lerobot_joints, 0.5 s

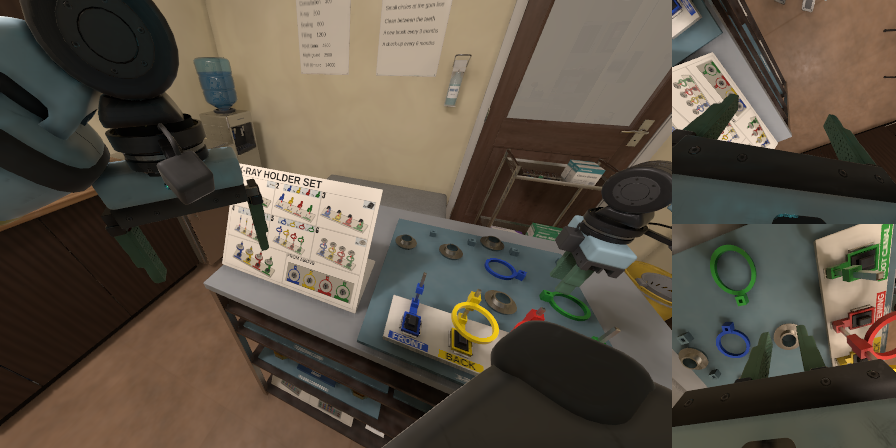R joints 90 119 -70 117 100 -85 -37, 239 -584 997, -1 1 -100, -59 80 1, 32. L joints 123 9 -66 91 101 -115 86, 432 5 1160, 0 0 -100, 0 100 0, 110. Torso joints 431. Base. Camera 178 -39 1357, 72 -37 -59, -45 -89 0
{"right_j1.pos": 90.4, "right_j2.pos": 119.2, "right_j3.pos": -69.7, "right_j4.pos": 117.5, "right_j5.pos": 100.5, "right_j6.pos": -84.7, "right_j7.pos": -36.7, "right_grip.pos": 29, "left_j1.pos": 123.4, "left_j2.pos": 9.1, "left_j3.pos": -65.8, "left_j4.pos": 90.7, "left_j5.pos": 100.6, "left_j6.pos": -115.1, "left_j7.pos": 85.9, "left_grip.pos": 100, "t1.pos": 431.4, "forward.pos": 0.0, "left.pos": 0.0, "turn_left.pos": 0.0}

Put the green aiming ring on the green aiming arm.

{"right_j1.pos": 88.7, "right_j2.pos": 113.1, "right_j3.pos": -80.4, "right_j4.pos": 101.7, "right_j5.pos": 97.2, "right_j6.pos": -75.1, "right_j7.pos": -45.9, "right_grip.pos": 29, "left_j1.pos": 123.3, "left_j2.pos": 9.2, "left_j3.pos": -65.9, "left_j4.pos": 90.8, "left_j5.pos": 100.6, "left_j6.pos": -115.0, "left_j7.pos": 86.0, "left_grip.pos": 100, "t1.pos": 432.3, "forward.pos": 0.1, "left.pos": -0.1, "turn_left.pos": 0.0}
